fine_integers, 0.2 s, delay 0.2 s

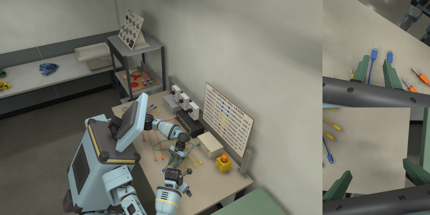R 385 -372 148, 33 9 -94, 26 -97 0, 110. L 433 -153 71, -60 -24 -76, -38 93 1, 31. Base. Camera 12 -962 1310, 32 71 -63, 89 -44 -4
38497,-37244,14767,-30246,-3925,-5336,11000,43298,-15258,7066,4743,-23920,1674,3073,0,0,0

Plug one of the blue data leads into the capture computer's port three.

38505,-37179,14817,-30245,-3930,-5346,11000,42993,-15833,6572,4634,-24019,1619,3073,10,1,-2
